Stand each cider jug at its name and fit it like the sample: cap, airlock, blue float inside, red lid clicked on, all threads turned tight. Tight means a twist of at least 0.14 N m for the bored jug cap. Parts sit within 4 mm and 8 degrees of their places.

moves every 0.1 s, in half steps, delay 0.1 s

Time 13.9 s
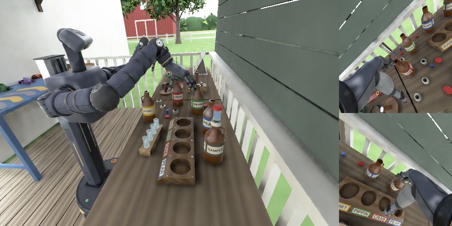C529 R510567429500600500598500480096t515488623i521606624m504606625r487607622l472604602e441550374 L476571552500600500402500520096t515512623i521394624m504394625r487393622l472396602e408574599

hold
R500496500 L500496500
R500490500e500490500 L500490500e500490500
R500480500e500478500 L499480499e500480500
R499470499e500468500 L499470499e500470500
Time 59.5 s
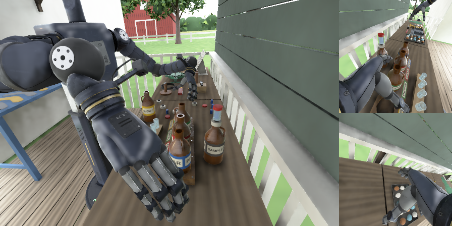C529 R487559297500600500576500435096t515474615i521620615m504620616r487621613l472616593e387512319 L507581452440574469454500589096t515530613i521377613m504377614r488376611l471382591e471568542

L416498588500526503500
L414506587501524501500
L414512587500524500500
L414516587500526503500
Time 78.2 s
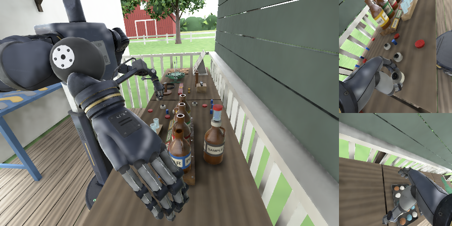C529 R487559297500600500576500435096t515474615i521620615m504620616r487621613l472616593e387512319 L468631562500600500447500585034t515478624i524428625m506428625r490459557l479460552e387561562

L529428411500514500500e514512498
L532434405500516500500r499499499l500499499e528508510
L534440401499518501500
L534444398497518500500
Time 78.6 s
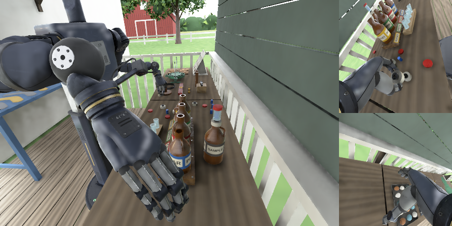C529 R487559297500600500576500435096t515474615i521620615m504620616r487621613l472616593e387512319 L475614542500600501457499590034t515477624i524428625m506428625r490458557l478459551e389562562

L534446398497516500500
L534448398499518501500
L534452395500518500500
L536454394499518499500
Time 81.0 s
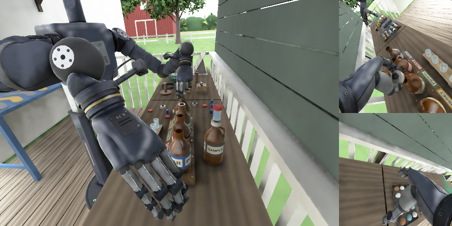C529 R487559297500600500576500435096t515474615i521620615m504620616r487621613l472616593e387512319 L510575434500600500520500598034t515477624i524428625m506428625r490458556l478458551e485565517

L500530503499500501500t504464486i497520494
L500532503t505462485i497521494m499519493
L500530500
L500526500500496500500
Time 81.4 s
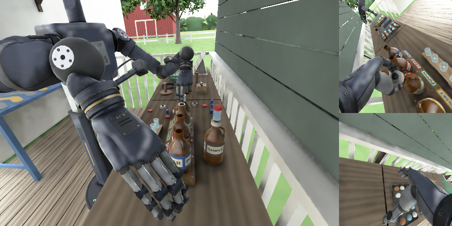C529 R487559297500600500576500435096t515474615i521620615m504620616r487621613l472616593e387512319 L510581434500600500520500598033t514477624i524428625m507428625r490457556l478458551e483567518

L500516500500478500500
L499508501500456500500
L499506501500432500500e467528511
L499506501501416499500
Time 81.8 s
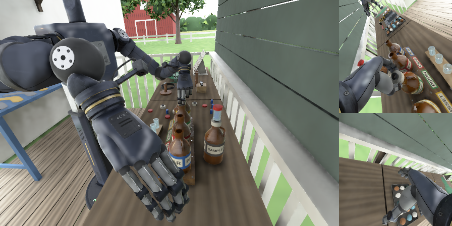C529 R487559297500600500576500435096t515474615i521620615m504620616r487621613l472616593e387512319 L510585434500600500503500600033t515477624i523428625m506428625r490457556l478458551e479570521

L497504500501412499500
L499504499500418500500
L499504499500438500500
L500504500500464500500
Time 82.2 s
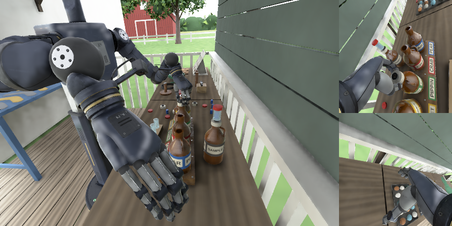C529 R487559297500600500576500435096t515474615i521620615m504620616r487621613l472616593e387512319 L510586434500600500443500582033t515477624i523428625m506428625r490457556l478458551e472577519

L500504500500506500500
L500504500500544500500
L501504501500574500500e523476525
L500502500500592500500
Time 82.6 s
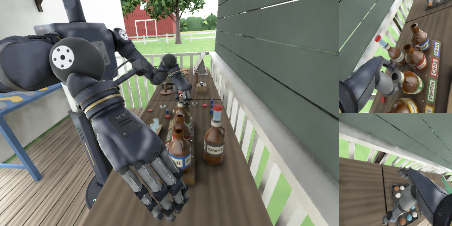C529 R487559297500600500576500435096t515474615i521620615m504620616r487621613l472616593e387512319 L510587434500600500443500582033t515477624i523428625m506428625r490457556l478458551e471577520

L500502500500598500500
L500502500500600500500
L500502500500600500500e541466465
L501502499500598500500
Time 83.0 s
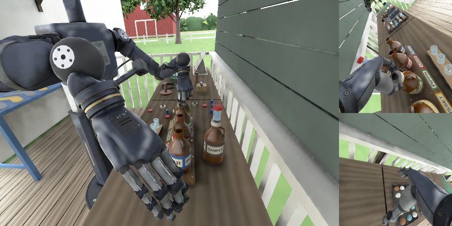C529 R487559297500600500576500435096t515474615i521620615m504620616r487621613l472616593e387512319 L510587434500600500512500599033t515477624i523428625m506428625r490457556l478458551e480569521

L501502499500598500500
L500502497500600500500e546448441
L500500497500600500500e553426448
L500500497500596500500t503462485m500518494e553412454
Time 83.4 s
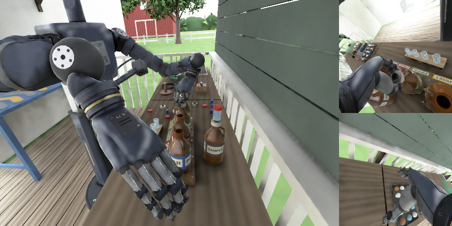C529 R487559297500600500576500435096t515474615i521620615m504620616r487621613l472616593e387512319 L510587434500600500577500564033t516477624i523429625m506429625r490457556l478458551e490560509

L499502499499582499500e541418459
L499500499499564499500e527436464
L499500499500536500500
hold
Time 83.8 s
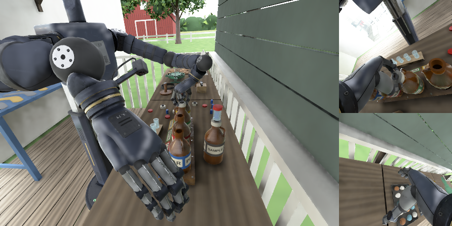C529 R487559297500600500576500435096t515474615i521620615m504620616r487621613l472616593e387512319 L510587434500600500600500507033t516477624i523429625m506429625r490457556l478458551e499543500

Lt501462485
hold
hold
hold
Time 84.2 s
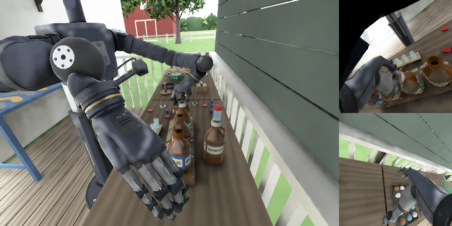C529 R487559297500600500576500435096t515474615i521620615m504620616r487621613l472616593e387512319 L510587434500600500600500502033t515477624i523429625m506429625r490457556l478458551e499542499

Lt501480495i499511498m500509497
Lt501500500i500501500m500501500
Lt500501500i500499500m500499500
Lt500502500i500497500m500497500
Lt500502500i499496500m500496500
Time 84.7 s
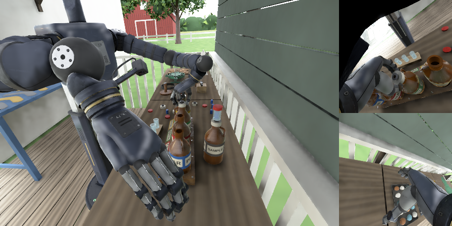C529 R487559297500600500576500435096t515474615i521620615m504620616r487621613l472616593e387512319 L510587434500600500600500502038t516480625i524427625m506427625r490457556l478458551e499542499

Lt500507500i500493500m500493500r500501502l500501501
Lt499506500i500495500m500496500r500500504l501503503
Lt499503500i500498500r500501504l501502505
Li500501500r500503504
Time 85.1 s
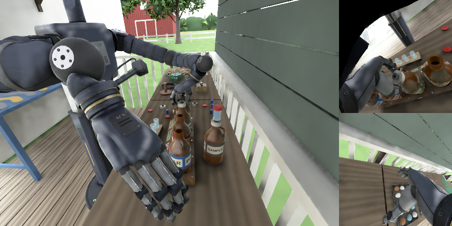C529 R487559297500600500576500435096t515474615i521620615m504620616r487621613l472616593e387512319 L510587434500600500600500502050t515486625i523421625m506421625r490458559l478460553e499542499

Lt500499500r500502504l500500502
L501500501500488500500i500499500m500499500r500501505l500500502e505488514
L501500501500464500500e507486537
L500500503500438500500l501500502
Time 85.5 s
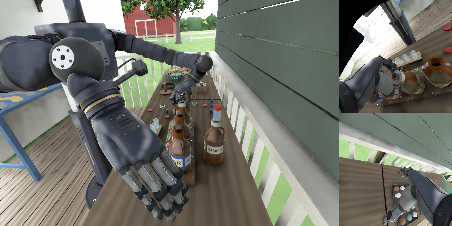C529 R487559297500600500576500435096t515474615i521620615m504620616r487621613l472616593e387512319 L510587434500600500600500509049t515485625i523421625m506421625r490460564l478461557e499541500

L497500503500418500500
L500498503500406500500l500500502
L500498503499404499500l500500502
L499500501497404500500
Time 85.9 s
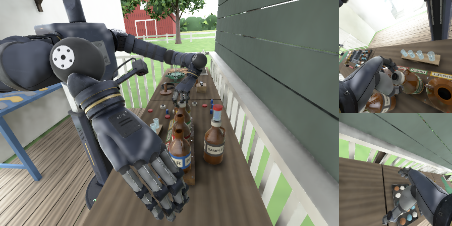C529 R487559297500600500576500435096t515474615i521620615m504620616r487621613l472616593e387512319 L510587434500600501574499567050t515485625i523420625m506420625r490460566l478461559e498543515

L497500500499404501500
L499498499500404500500
L499498499500406500500e478510544
L497500500499408501500e469540526
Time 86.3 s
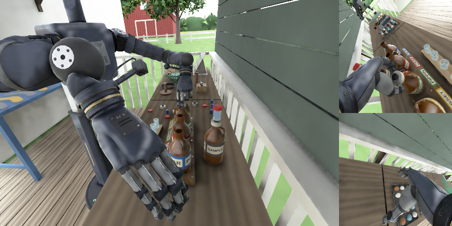C529 R487559297500600500576500435096t515474615i521620615m504620616r487621613l472616593e387512319 L510587434500600501511499599050t515485625i523420625m506420625r490460566l478461560e493545532

L497500500500406500500
L500500500500402500500e481542485
L501500499500402500500
L501502499500410500500i500501500m500501500
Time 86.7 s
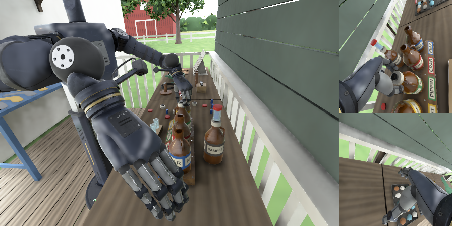C529 R487559297500600500576500435096t515474615i521620615m504620616r487621613l472616593e387512319 L510587434500600500442500582050t515485625i523420625m506420625r490460566l478461560e488554534

L501500499501426499500
L500500500503448500500
L500502500503474500500
L500502500
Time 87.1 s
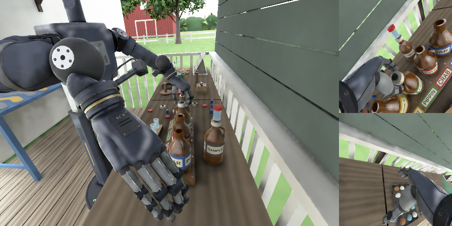C529 R487559297500600500576500435096t515474615i521620615m504620616r487621613l472616593e387512319 L510587434500600499411501545049t515485625i523421625m506421625r490460566l478461560e486561524

hold
hold
Lt500492500i500507500m500508500
L500500500501504501500t500488500i500512500m500512500
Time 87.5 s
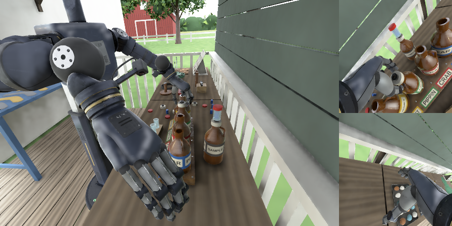C529 R487559297500600500576500435096t515474615i521620615m504620616r487621613l472616593e387512319 L510587434500600500410500544048t515485625i523421625m506422625r490460566l478461560e486561523

L499500501501526501500t500495500i500505500m500505500
L500502503500550500500t501490498i500503499m500504498r500500499l500500499
L498502504499572501500t502475492i499509497m500510495r500500497l501500497
L500500503499588501500t503463486i498517495m499517493
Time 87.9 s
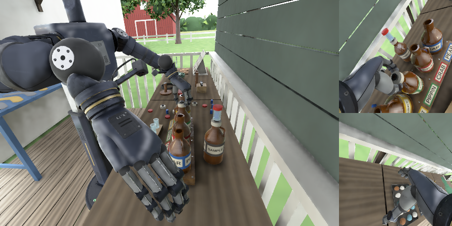C529 R487559297500600500576500435096t515474615i521620615m504620616r487621613l472616593e387512319 L510587434500600501425499567036t516479625i524428625m506427625r490460565l478461559e487559527

L501500501499596501500m499518493r500500497l501499497
L503500500499598501500t502464486i498520495m500521493r500500497l501500497
L501500499497598500500l501500498
L501500499497596500500r500500497l500500498
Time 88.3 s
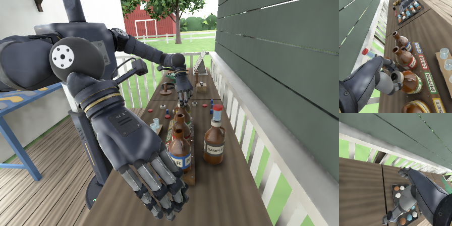C529 R487559297500600500576500435096t515474615i521620615m504620616r487621613l472616593e387512319 L510588434500600501488499599033t517476624i524429625m506427625r490460561l479460555e489551534

L501500499500596500500
L501500499500598500500i497518495r500499497l500500498
L501500499499598501500
L500500497499598501500t501463485r500499498l500499498
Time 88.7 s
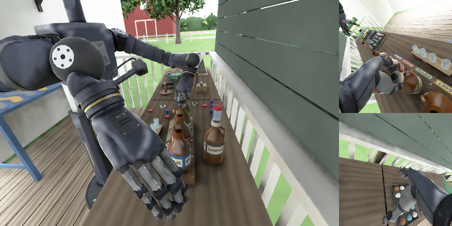C529 R487559297500600500576500435096t515474615i521620615m504620616r487621613l472616593e387512319 L510588434500600500557500582033t517477624i524429625m506428625r490460558l479460553e494548525

L500500497500598500500
L500500497500596500500
L499500496501582501500r500499499l500499499e513472423
L499500496501564501500t500471491i499514497m499515495e512464445
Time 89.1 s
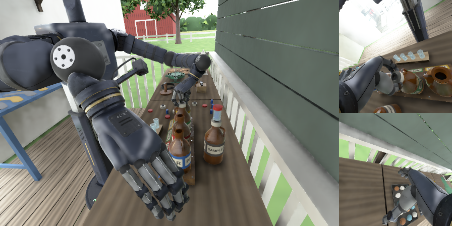C529 R487559297500600500576500435096t515474615i521620615m504620616r487621613l472616593e387512319 L510588434500600499597500524033t517477624i524429625m506428625r490459557l478459552e498545507

L497500497500536500500t500490498i500505499m500505499
Lt500501500i500499500m500499500r500501501l500501501
Lt500502500i499498500m500498500
L499500499501502501500t499502500i499497500m500497500
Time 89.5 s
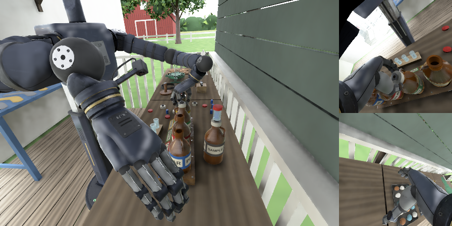C529 R487559297500600500576500435096t515474615i521620615m504620616r487621613l472616593e387512319 L510588434500600499600500503037t517479625i524428625m506427626r490459557l478459551e500540500

Lt499503500i499496500m500496500
Lt498507500i500494500m500495500r500500502l500500502
Li500497500m500497500r500501506l501501503
Lt499503500m500499500
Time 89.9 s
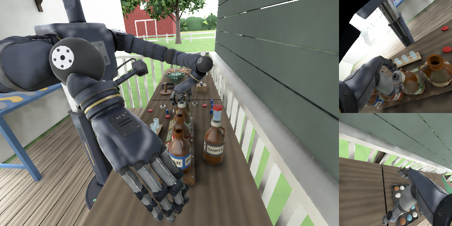C529 R487559297500600500576500435096t515474615i521620615m504620616r487621613l472616593e387512319 L510588434499600500600501502047t516485625i523422625m506422626r490459559l478460553e500540499

Lt499499500r500500503l501502503
L499500501501496499500t499499500i500499500m500499500r500500502l501501503
L500500500501476499500r500500502l500500502
L500500500499450499500l500500502
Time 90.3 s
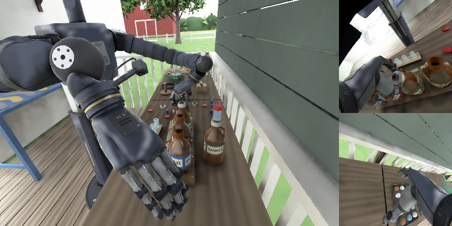C529 R487559297500600500576500435096t515474615i521620615m504620616r487621613l472616593e387512319 L510588434500600501600500505049t515486625i524422625m506421626r491460564l479462557e500540499

L500500503499426499500r500500502e496512569
L500500503500412500500l500500502
L500498503499406501500
L499500501499404501500
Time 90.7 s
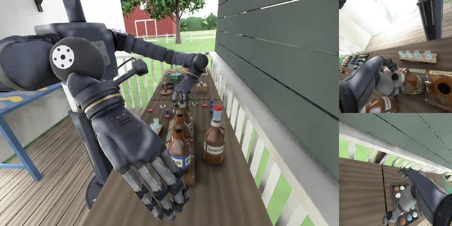C529 R487559297500600500576500435096t515474615i521620615m504620616r487621613l472616593e387512319 L510588434500600501580499559050t515486625i524421625m506420626r491460566l479462559e499543513

L500500500500402500500e480502581
L499500499500404500500
L497500500499406499500
L497500500500408500500e470534536
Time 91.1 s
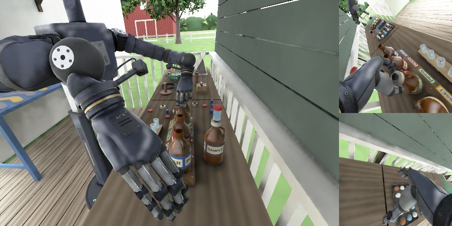C529 R487559297500600500576500435096t515474615i521620615m504620616r487621613l472616593e387512319 L510588434500600501520499598050t515486625i524421625m506420626r491460566l479461559e494544530

L497498500499406501500e466558510
L500500500500404500500
L501500499500402500500
L501500499500404500500t500499500m500501500
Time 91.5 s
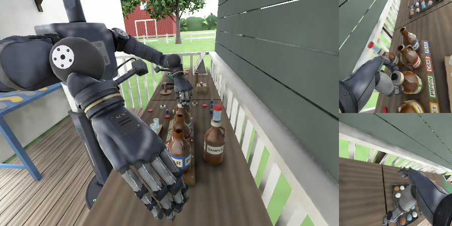C529 R487559297500600500576500435096t515474615i521620615m504620616r487621613l472616593e387512319 L510588434500600500451500587050t515486625i524421625m506420626r491460566l479461559e488552534

L501500499501418499500i500501500
L501500499503434500500
L500502500503460500500
hold
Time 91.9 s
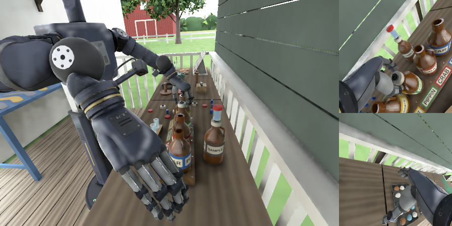C529 R487559297500600500576500435096t515474615i521620615m504620616r487621613l472616593e387512319 L510587434500600499412500547048t515485625i523422625m506421626r491460566l479461559e487560525

hold
hold
hold
hold
hold
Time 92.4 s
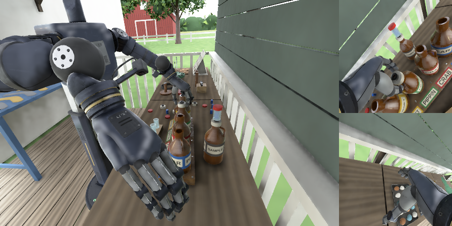C529 R487559297500600500576500435096t515474615i521620615m504620616r487621613l472616593e387512319 L510588434500600500410500545048t515485625i523422625m506421626r491460566l479461559e487561523

L500500503t500496500i500504500m500505500
Lt500488500i500512500m500512500
Lt500498500i500502500m500503500
Lt501490498i500504499m500504498r499499499l500499499
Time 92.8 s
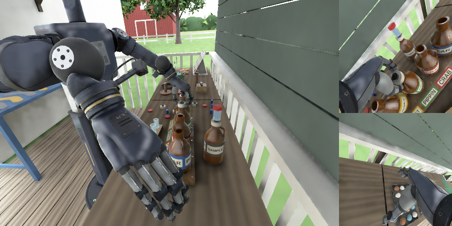C529 R487559297500600500576500435096t515474615i521620615m504620616r487621613l472616593e387512319 L510588434500600500411500545039t515481625i524426626m506426626r491460566l479461559e487561524

L499500501t502477493i499510497m500510495r500500497l501499498
Lt504464486i498518495m499517493r500500497l501500497
L500498500500504500500t504465487i498518495m499517494r500500497l501500497
L500498500500524500500t504464486i497520494m499519493r500500497
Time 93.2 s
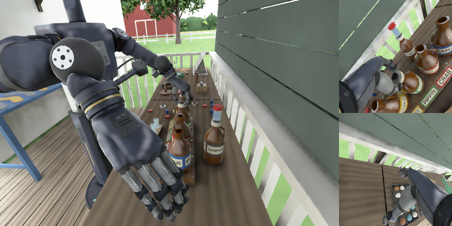C529 R487559297500600500576500435096t515474615i521620615m504620616r487621613l472616593e387512319 L510588434500600500411500545034t515477624i524427625m506427625r490460564l479461557e486561524

L501498501499548501500r500500497l500500498
L500498500499572501500t503464486i498520495m500519494r500500497l500500498
L500500500500590500500r500500497l500499498
L499500501500594500500
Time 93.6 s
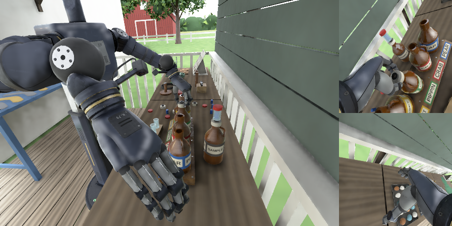C529 R487559297500600500576500435096t515474615i521620615m504620616r487621613l472616593e387512319 L510588434499600501431499572033t516476624i523428625m505428625r490460560l479461555e487557531

L499500501499592501500r500499498l500499498
L499500501499592501500
L499500501499592501500
L499500501499594501500t502464486r499499499l500499499
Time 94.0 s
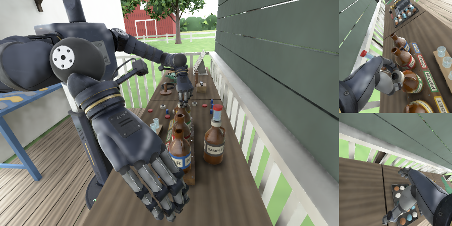C529 R487559297500600500576500435096t515474615i521620615m504620616r487621613l472616593e387512319 L510588434500600501495499600033t516476624i524428625m505428625r491459558l479459552e490549534

L499500501500596500500
L499500501500598500500
L499500501500598500500r500499499
L499500499500598500500
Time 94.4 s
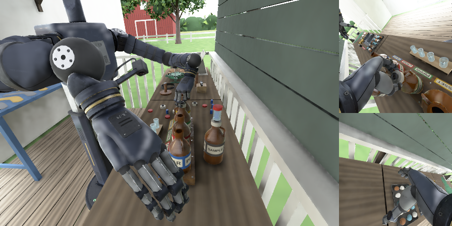C529 R487559297500600500576500435096t515474615i521620615m504620616r487621613l472616593e387512319 L510588434500600500562500578033t515476624i524428625m505428625r490459557l478458551e495547522

L497500500500596500500
L499500501500584500500
L499500501500566500500t503468489i498517496m501516495r500499500e509474442
L499500501501540499500t501486497i499507499m500507498
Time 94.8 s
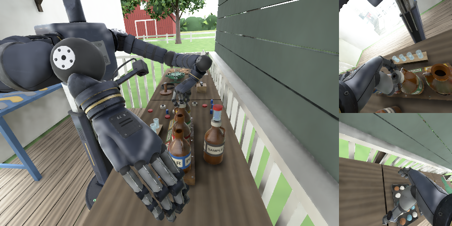C529 R487559297500600500576500435096t515474615i521620615m504620616r487621613l472616593e387512319 L510588434499600500598501520033t514477624i524428625m505428625r490458556l478458551e499544503

Lt500501500i500499500m499500500r500501500
L497500503500502500500t500502500i500498500m499498500r500501500
Lt500502500i500496500m500497500
L499500501t501501500i500495500m500495500
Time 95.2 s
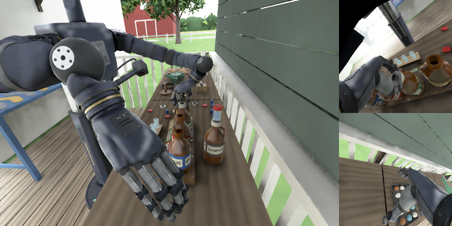C529 R487559297500600500576500435096t515474615i521620615m504620616r487621613l472616593e387512319 L510588434499600500600501502038t514481624i524428625m505427625r490458556l478458551e499541499

Lt501505500i500495500m501495500r500500503l500501501
Lt502505500i500497500m501497500r500501504l501502505
Lt502503500l500501504
Lt501500500r500501506l500501503
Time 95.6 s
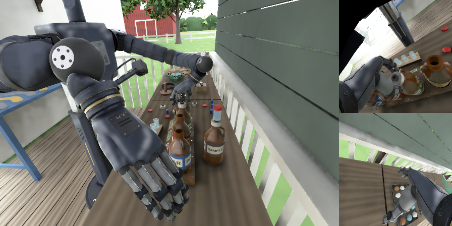C529 R487559297500600500576500435096t515474615i521620615m504620616r487621613l472616593e387512319 L510588434499600500600501502048t514485624i524422625m506422626r490459559l478460553e499541499

Li499499500m500499500l500500502
L500500500500480500500r500500504
L500500500500456500500r500500502l500500502
L500500503500432500500e497510565
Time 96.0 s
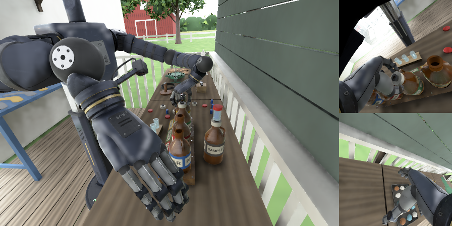C529 R487559297500600500576500435096t515474615i521620615m504620616r487621613l472616593e387512319 L510588434499600500600501508049t515485624i524421625m506421626r490460565l478460557e499542501

L500500503500414500500r500500501l500500502
L498500504500406500500
L499498501500402500500l501500501
L500500500500402500500l501501501
